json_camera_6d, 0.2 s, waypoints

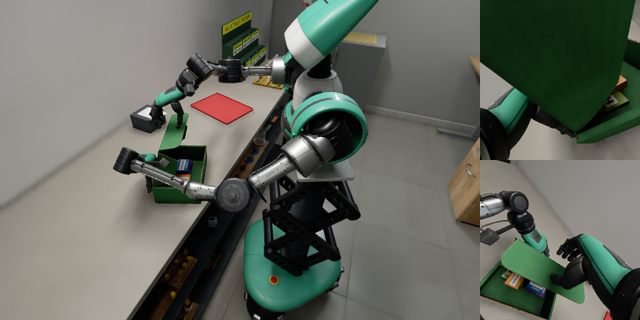R -235 -117 915, -8 77 63, -100 -6 -5, 44, tips 15 18 124, 21 77 126, 4 77 125, -13 77 121, -28 79 109. L -315 60 1003, -3 68 73, 0 73 -68, 96, tips 15 12 123, 21 -106 124, 4 -106 126, -13 -107 122, -28 -104 102. Base. Camera 1594, 3 -77 -63
{"right": {"position": [-0.235, -0.117, 0.915], "rotation": [0.002, 0.636, -0.772, -0.997, -0.057, -0.050], "gripper": 0.044, "thumb": [0.015, 0.018, 0.124], "index": [0.021, 0.077, 0.126], "middle": [0.004, 0.077, 0.125], "ring": [-0.013, 0.077, 0.121], "little": [-0.028, 0.079, 0.109]}, "left": {"position": [-0.315, 0.060, 1.003], "rotation": [1.000, 0.024, 0.019, -0.005, 0.729, -0.685], "gripper": 0.096, "thumb": [0.015, 0.012, 0.123], "index": [0.021, -0.106, 0.124], "middle": [0.004, -0.106, 0.126], "ring": [-0.013, -0.107, 0.122], "little": [-0.028, -0.104, 0.102]}, "base": [0.000, 0.000, 0.000]}

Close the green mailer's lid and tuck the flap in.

{"right": {"position": [-0.190, -0.080, 0.945], "rotation": [-0.018, 0.642, -0.766, -0.998, -0.061, -0.028], "gripper": 0.045, "thumb": [0.015, 0.016, 0.124], "index": [0.021, 0.077, 0.126], "middle": [0.004, 0.077, 0.125], "ring": [-0.013, 0.077, 0.121], "little": [-0.027, 0.079, 0.109]}, "left": {"position": [-0.315, 0.060, 1.003], "rotation": [1.000, 0.018, 0.026, 0.005, 0.729, -0.685], "gripper": 0.096, "thumb": [0.015, 0.012, 0.123], "index": [0.021, -0.107, 0.123], "middle": [0.004, -0.106, 0.125], "ring": [-0.013, -0.107, 0.122], "little": [-0.028, -0.104, 0.103]}, "base": [0.000, -0.001, 0.001]}
